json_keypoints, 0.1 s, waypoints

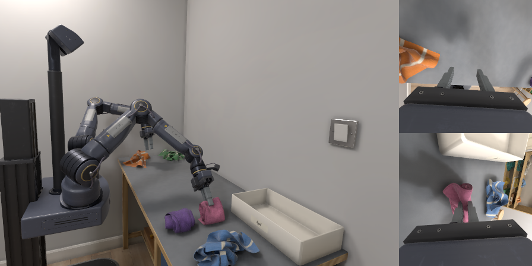R 519 -414 822, 3 -66 -75, 3 -75 66, 10. L 446 272 911, 7 -30 -95, 20 -93 31, 55. Base. Camera 87 -1167 1231, 44 89 -14, 90 -44 4
{"right": {"points": [515.0, -335.4, 912.6, 518.6, -403.2, 812.5, 519.4, -425.8, 832.4]}, "left": {"points": [437.5, 307.6, 1025.6, 453.2, 236.9, 922.9, 438.4, 306.4, 900.0]}, "base": [0.0, 0.0, 0.000]}

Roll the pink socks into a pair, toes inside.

{"right": {"points": [514.0, -321.8, 902.0, 518.1, -398.1, 808.7, 518.9, -415.9, 826.8]}, "left": {"points": [437.1, 307.6, 1025.5, 453.3, 236.8, 923.0, 437.9, 306.0, 899.9]}, "base": [0.1, 0.7, 0.000]}
